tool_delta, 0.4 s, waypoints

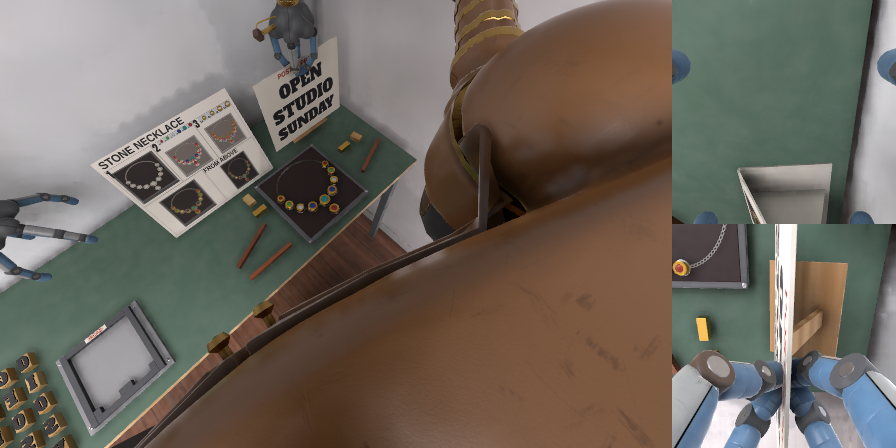R -119 534 766, 0 100 0, -1 0 100, 0, tips 0 -11 176, 11 0 176, 1 9 177, -11 -1 175. L -758 643 237, 15 98 14, -99 13 10, 190, tips 0 105 179, 105 0 179, 0 -105 179, -105 0 179. Base. Camera 810, 0 92 40, 100 0 0

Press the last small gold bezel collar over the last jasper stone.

R498498508500500500499t506519487i461496467m499460464r522516483 L500500500500500500499t500500500i500500501m500500501r500500501 B500500500
